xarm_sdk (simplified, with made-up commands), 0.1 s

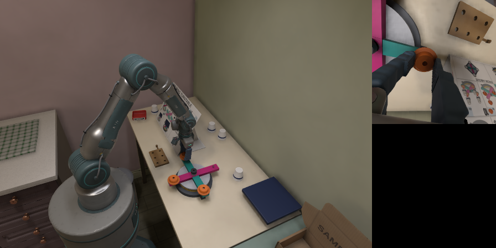R 438 268 105, -4 15 -99, -25 96 16, 42. Base. Camera 296 -671 1022, 13 78 -61, 99 -16 0
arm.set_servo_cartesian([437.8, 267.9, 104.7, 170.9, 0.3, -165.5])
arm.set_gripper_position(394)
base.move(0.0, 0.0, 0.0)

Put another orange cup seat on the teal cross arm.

arm.set_servo_cartesian([438.4, 267.6, 104.3, 171.0, 0.1, -165.5])
arm.set_gripper_position(330)
base.move(-0.1, -0.2, 0.0)
